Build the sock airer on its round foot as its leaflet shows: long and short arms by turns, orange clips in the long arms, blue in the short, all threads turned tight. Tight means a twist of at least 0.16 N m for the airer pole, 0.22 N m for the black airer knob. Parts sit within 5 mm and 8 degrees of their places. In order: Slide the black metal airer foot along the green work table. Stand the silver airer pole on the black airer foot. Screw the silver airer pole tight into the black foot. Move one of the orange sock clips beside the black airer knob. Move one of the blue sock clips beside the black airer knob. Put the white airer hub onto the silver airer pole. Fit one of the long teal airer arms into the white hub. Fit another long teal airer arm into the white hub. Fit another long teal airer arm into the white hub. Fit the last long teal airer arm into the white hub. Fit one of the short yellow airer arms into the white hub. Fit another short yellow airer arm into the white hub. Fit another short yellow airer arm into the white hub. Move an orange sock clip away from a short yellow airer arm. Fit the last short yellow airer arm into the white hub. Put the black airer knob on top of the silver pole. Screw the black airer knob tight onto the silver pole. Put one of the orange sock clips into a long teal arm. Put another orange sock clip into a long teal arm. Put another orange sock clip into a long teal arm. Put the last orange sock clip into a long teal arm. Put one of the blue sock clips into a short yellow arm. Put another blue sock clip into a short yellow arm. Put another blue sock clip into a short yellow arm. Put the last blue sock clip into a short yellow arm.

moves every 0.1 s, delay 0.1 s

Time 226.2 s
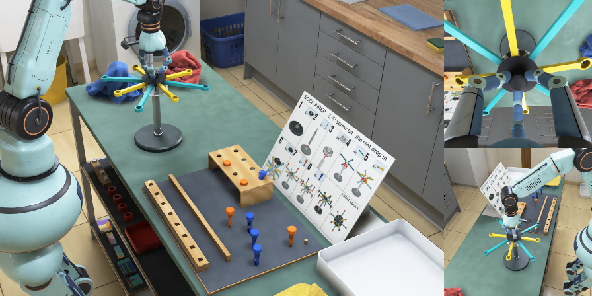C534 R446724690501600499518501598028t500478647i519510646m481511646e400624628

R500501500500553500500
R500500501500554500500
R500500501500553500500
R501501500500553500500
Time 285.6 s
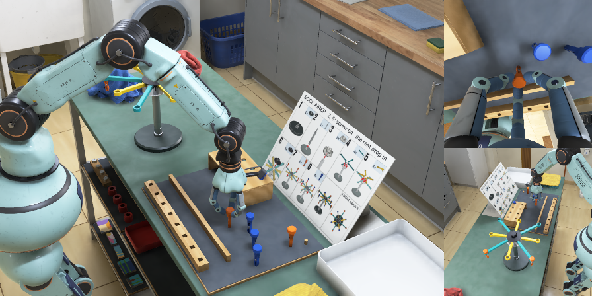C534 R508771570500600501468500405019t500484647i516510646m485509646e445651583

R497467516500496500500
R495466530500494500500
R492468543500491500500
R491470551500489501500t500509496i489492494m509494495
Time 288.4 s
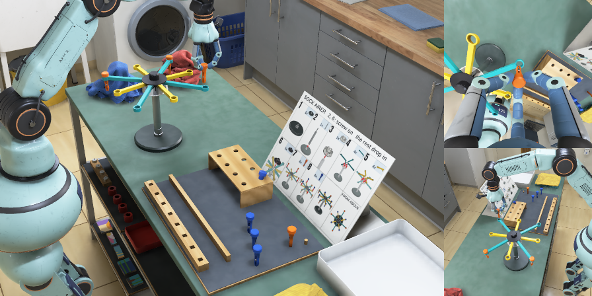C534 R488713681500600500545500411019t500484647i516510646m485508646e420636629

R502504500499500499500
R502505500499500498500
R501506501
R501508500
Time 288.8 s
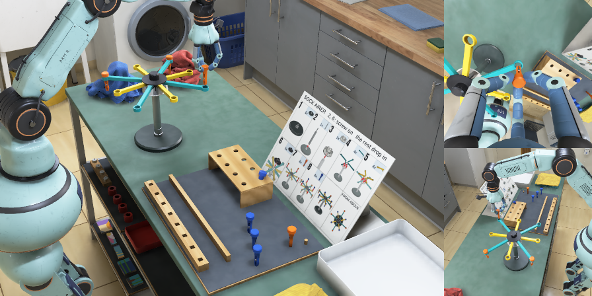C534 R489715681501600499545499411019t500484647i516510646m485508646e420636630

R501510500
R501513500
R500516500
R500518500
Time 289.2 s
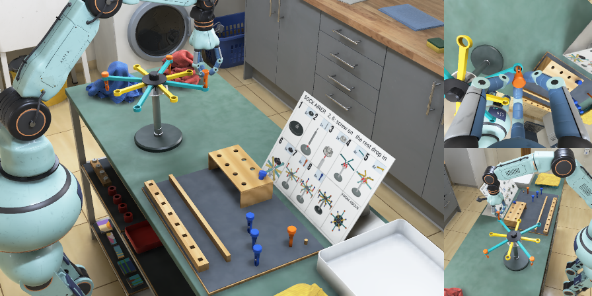C534 R489720681501600499545499411019t500484647i516510646m485508646e421637630

R500517500
R500515500
R500512500
R500511500500500499500
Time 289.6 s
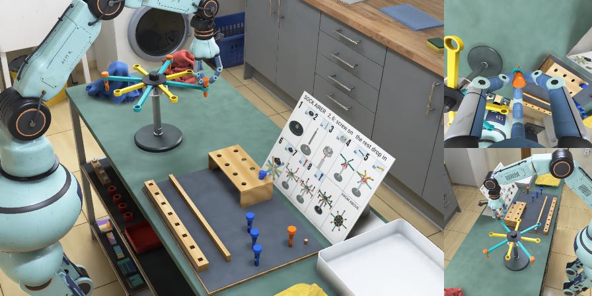C534 R489727681501600499545499411019t500484647i516510646m485508646e422638631

R500510500
hold
Rm507496497
R500500500
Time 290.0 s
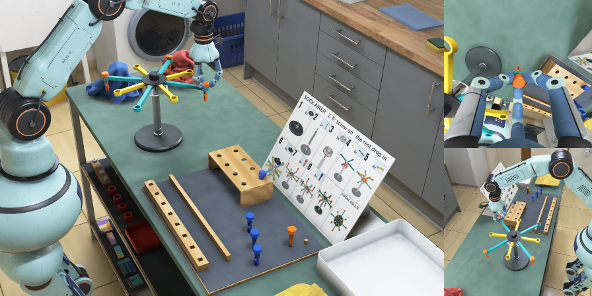C534 R489730681502600499545498411019t500484647i516510646m485508646e423639632

hold
Rt500507497i493494496m506497497
Rt500502499i497498499m502499499
R501500500500501500500t500499500i501501500m499500500
Rt500497500i503502500m497502500
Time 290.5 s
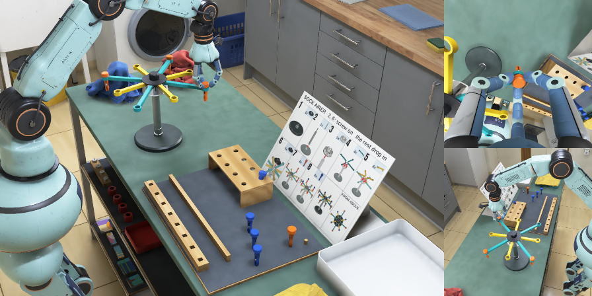C534 R489730681502600499545498411020t500483647i516510646m485508646e422639632

R500498500500500500500t500495500i504502500m496503500
R500489498500499499500t500491500i507503500m493505500
R502479494499499498500t500493500i504502500m495503500
R510479479499501498500t500496500i502501500m497502500
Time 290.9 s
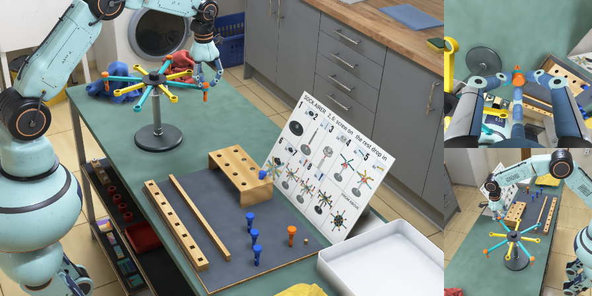C534 R489728681502600499545498411030t500478647i520512647m480511646e422638631

R518485462500503498500
R523497451500504498500
R525507446500504498500
R526513446500504498500
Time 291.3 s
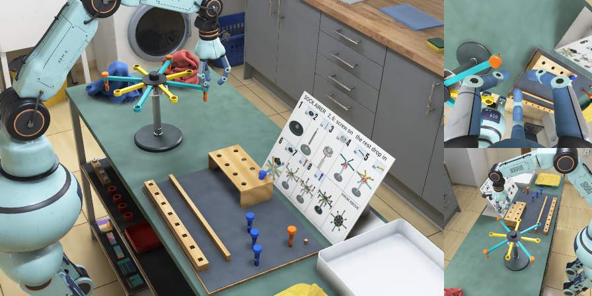C534 R496722666506600499542496409036t500474647i523513647m478513646e422634624

R525515447499504498500
R525516448499504498500
R525517447499504497500
R525518447499504497500
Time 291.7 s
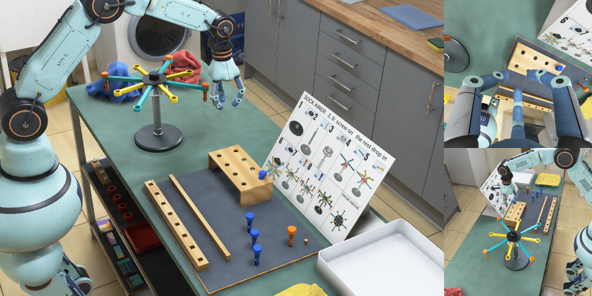C534 R507728643508600498536495407036t500474647i523513647m477513646e427635615

R525517447500504497500
R525517447500504497500
R525517446500504497500
R525517447499504497500
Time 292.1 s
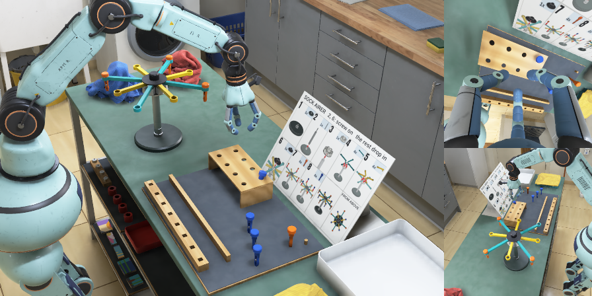C534 R519736619511599498530494405036t500474647i523513647m477513646e433638606

R525517447499504498500
R525517447500504498500
R525517447500504497500
R525517447500504497500
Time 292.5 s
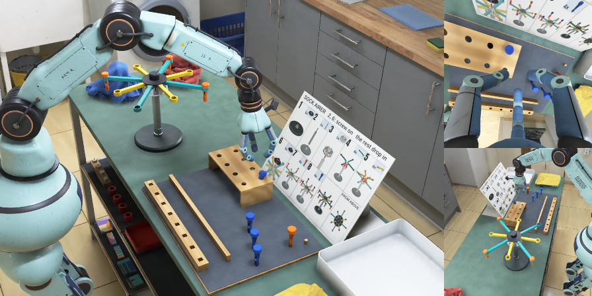C534 R530743596514599497524494403036t500474647i523513647m477513646e442646596

R525517447500504497500
R525517447500504497500
R525518446500504497500
R524518448499504497500
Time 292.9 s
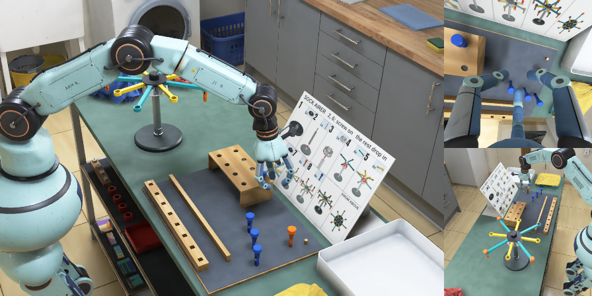C534 R541751572517598497518494402036t500474647i523513647m477513646e450658585

R523519452499503497500
R516521467500502497500
R509521483500502497500
R504513494
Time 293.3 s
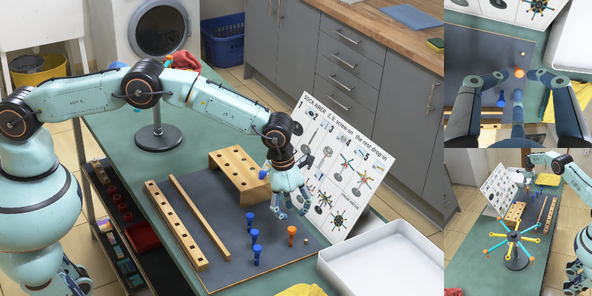C534 R550759553520598496513493401036t500474647i523513647m477513646e456675574

hold
R500500500
hold
hold
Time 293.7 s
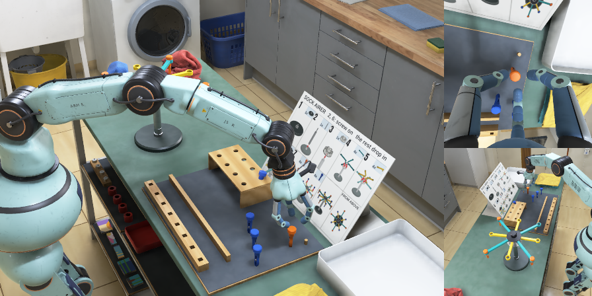C534 R551763551522598495512493401036t500474647i523513647m477513646e456677574

R498508499
R496516498499500499500
R497519498
R499516499
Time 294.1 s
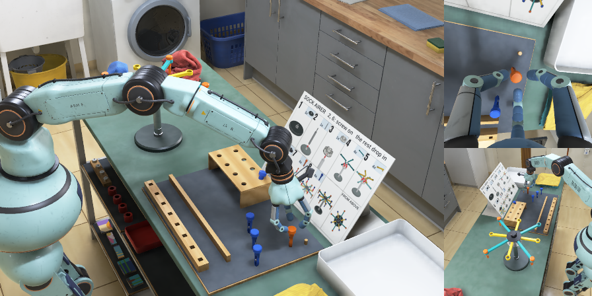C534 R550767550522597494512492401036t500474647i523513647m477513646e456677573

R500511500
R500506500
hold
hold
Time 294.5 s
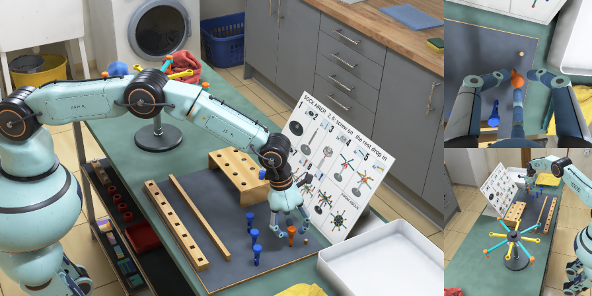C534 R550771550522597494512492401036t500474647i523513647m477513646e457679573

R500500500
hold
Rt500505500i496497500m504498500
hold
Rt500505500i496497500m504498500
Rt500505500i495498500m504498500
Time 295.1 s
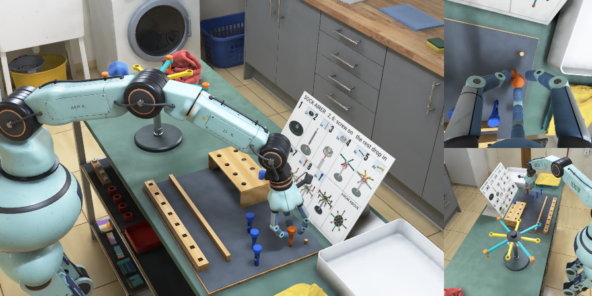C534 R550772550522597494512492401029t500478647i520511647m480511646e457679573

Rt500505500i495498500m504498500
Rt500505500i495498500m504498500
Rt500501500i500499500m504498500
Rt500503499i496497498m503498499
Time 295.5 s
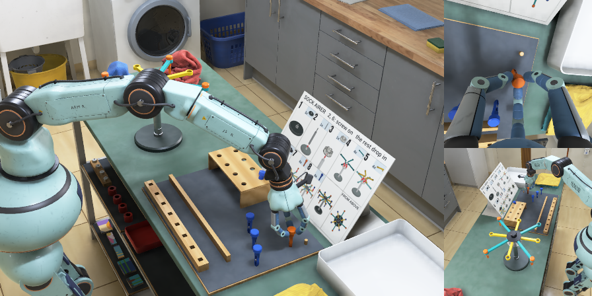C534 R550771550523597494512492401022t500482647i516510647m484510647e457679573

Rt500507497i491494495m508495496
Rt500511495i486492493m511493494
Rt500509496i489494495m509495495
R500498500i490494495
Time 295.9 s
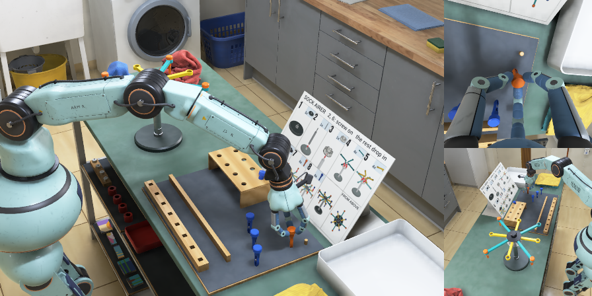C534 R550772550522597494512492401019t500482647i515509646m485509646e457679573

R499488500501500500500i491494495
R497477502502499500500
R489469509501497501500
R480466518500495501500
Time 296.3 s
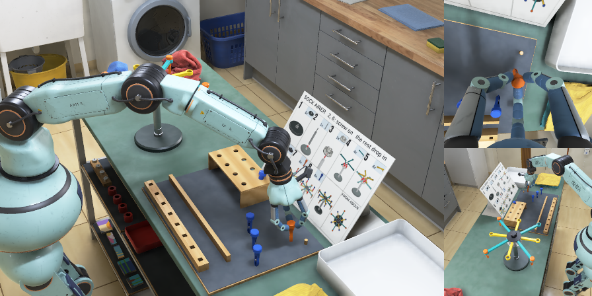C534 R549765551522597496513493401019t500483647i515509646m485509646e456676573

R470469527500493501500
R462473533500490501500t500510495i489492494m511494494
R458476536500490501500t500511495i488492494m512493494
R456478537500490501500i487491493m512493493
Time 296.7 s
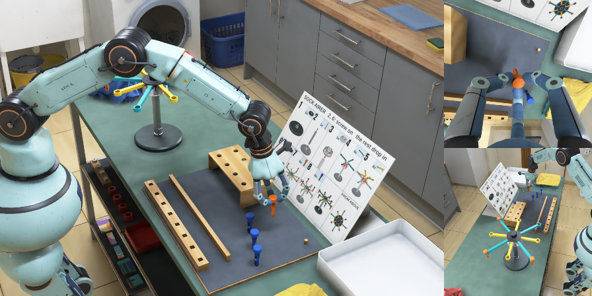C534 R535752563523597498525493403019t500483647i515509646m485509646e447654579

R456480538500490502500t500511495
R457481537500491502500
R457481538500490501500
R456480539500490501500
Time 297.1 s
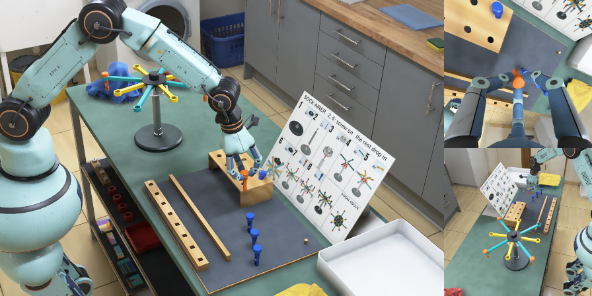C534 R516743579522598501538492408019t500483647i515509646m485509646e432636588

R456480538501490502500
R457481537501490502500
R457481538500490501500
R456481538500489501500
